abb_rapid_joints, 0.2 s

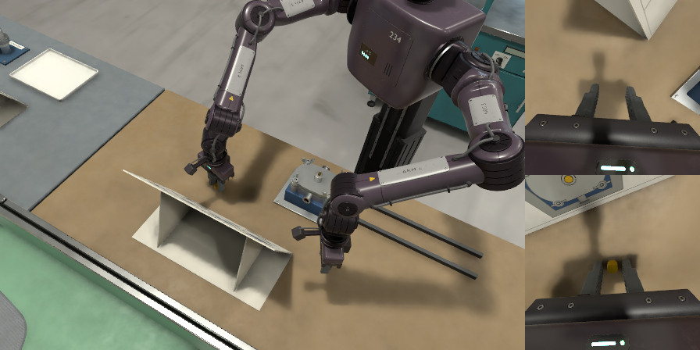R joints 88 7 -128 55 -57 19 -48, 590 -110 17, 0 0 -100, 21 -98 0, 29. L joints 104 48 -127 92 -63 9 -84, 505 299 91, -1 0 -100, -60 -80 1, 40. Torso joints 862. Base. Camera 971 598 1088, -38 -49 -78, -82 56 5
T_ROB_R: MoveAbsJ [88.4,7.5,-127.7,55.4,-56.6,19.0,-48.0], vmax, fine, tool0;
T_ROB_R: g_MoveTo 29.1;
T_ROB_L: MoveAbsJ [103.8,47.6,-126.9,91.7,-63.0,8.6,-83.6], vmax, fine, tool0;
T_ROB_L: g_MoveTo 40.4;
Set_torso [861.7];
Set_base [0.0,0.0,0.0];

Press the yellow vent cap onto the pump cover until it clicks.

T_ROB_R: MoveAbsJ [88.3,7.4,-127.8,55.1,-56.5,19.0,-48.0], vmax, fine, tool0;
T_ROB_R: g_MoveTo 0.3;
T_ROB_L: MoveAbsJ [103.7,47.6,-126.9,91.6,-63.0,8.6,-83.6], vmax, fine, tool0;
